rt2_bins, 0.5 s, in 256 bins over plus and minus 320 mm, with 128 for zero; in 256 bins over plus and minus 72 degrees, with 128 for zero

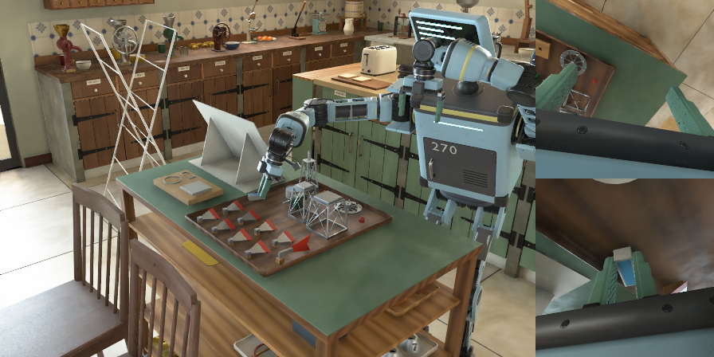R 608 -516 906, 27 -21 -94, 60 80 0, 21. L 360 -65 1216, 0 0 -100, 0 100 0, 110. Base. Camera 1931 539 1692, -72 -56 -40, -61 79 -1

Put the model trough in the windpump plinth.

0 128 128 134 128 128 128 254 128 128 128 128 128 128 0 128 128 128
